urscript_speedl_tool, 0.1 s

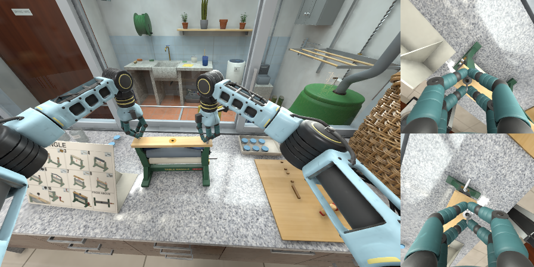R 30 370 411, 0 100 -1, 51 -1 -86, 0, tips 19 -6 130, 19 7 130, -19 6 130, -19 -6 130. L -271 369 439, -2 100 -3, 73 3 68, 0, tips 19 7 130, 19 -6 130, -19 -7 130, -19 5 131. Base. Camera 631, 0 65 76, 100 0 0

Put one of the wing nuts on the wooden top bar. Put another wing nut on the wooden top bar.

speedl(in_tool([-0.002, -0.001, 0.028, 0.00, 0.00, 0.00]), a=5) # right
rq_move(254) # right
set_thumb([0.000, 0.000, 0.000]) # right
set_index([0.000, 0.000, 0.000]) # right
set_middle([0.000, 0.000, 0.000]) # right
set_ring([0.000, 0.000, 0.000]) # right
speedl(in_tool([0.000, -0.002, 0.021, 0.00, 0.00, 0.00]), a=5) # left
rq_move(255) # left
set_thumb([0.000, 0.000, 0.000]) # left
set_index([0.000, 0.000, 0.000]) # left
set_middle([0.000, 0.000, 0.000]) # left
set_ring([0.000, 0.000, 0.000]) # left
set_base([0.000, 0.000, 0.00])
